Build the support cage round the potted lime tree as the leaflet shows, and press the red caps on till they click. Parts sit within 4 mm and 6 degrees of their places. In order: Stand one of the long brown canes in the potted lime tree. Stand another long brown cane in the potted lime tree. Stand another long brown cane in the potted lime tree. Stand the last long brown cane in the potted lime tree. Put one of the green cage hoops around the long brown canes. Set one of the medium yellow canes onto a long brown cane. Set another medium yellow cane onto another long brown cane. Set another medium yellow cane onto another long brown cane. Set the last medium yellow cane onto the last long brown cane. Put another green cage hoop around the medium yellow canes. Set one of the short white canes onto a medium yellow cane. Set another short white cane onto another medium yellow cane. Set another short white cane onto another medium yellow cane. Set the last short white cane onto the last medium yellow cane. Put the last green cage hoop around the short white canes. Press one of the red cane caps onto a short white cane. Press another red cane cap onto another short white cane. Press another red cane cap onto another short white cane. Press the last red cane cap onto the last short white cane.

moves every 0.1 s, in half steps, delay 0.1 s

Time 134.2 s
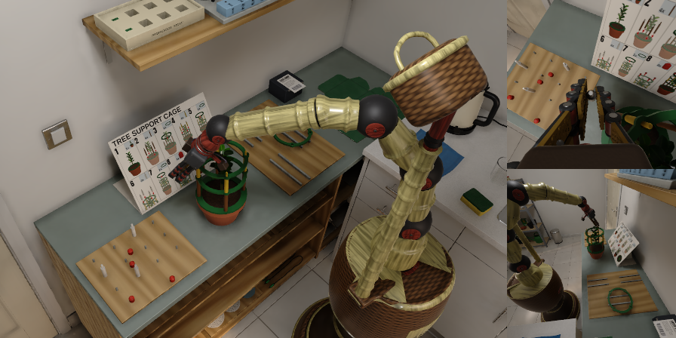C548 R462791501452587514530501595012e593699474

R548424543
R548446543
R546464539
R540478531
R530482523
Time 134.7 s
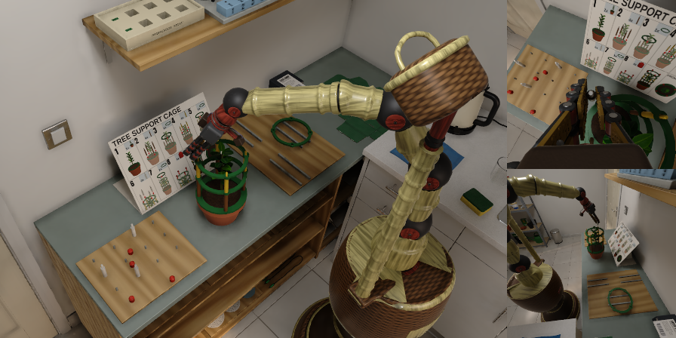C548 R472777511452587514530501595012e605693476

R518488512
hold
R503496501
hold
hold
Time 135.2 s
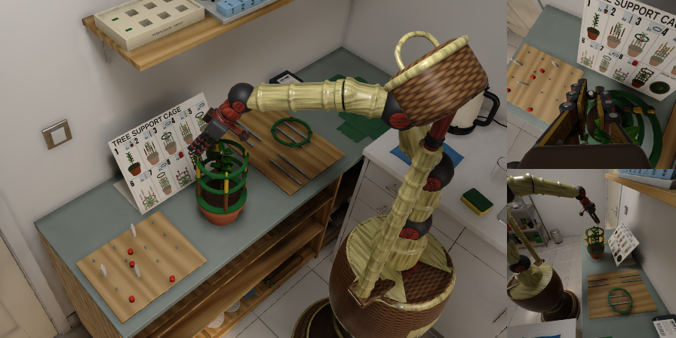C548 R475775514453587514530501595012e608692476

hold
hold
R506496501
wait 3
R503496498
R503500498
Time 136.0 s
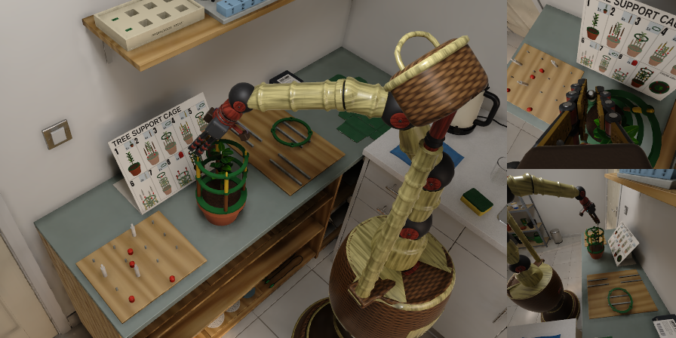C548 R475775514453587515530501595012e608692476

R502504496
R502508496
R503508498
R504508499
R503506501
